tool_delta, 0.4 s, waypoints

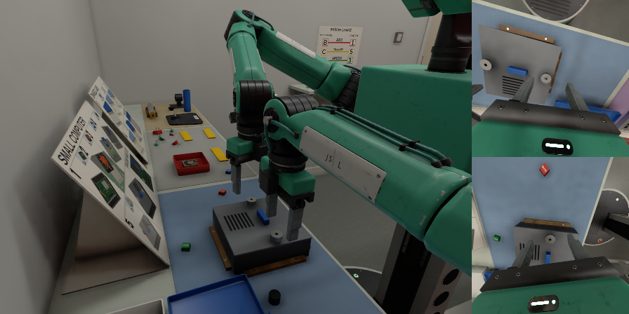R 39 327 589, 0 100 0, 81 0 59, 70. L 93 328 441, 0 100 0, 39 0 -92, 67. Base. Camera 430, 1 40 92, 100 -1 0

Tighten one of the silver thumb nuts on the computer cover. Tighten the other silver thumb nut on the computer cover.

R557517444500500500500 L497560443500500500503 B500500499
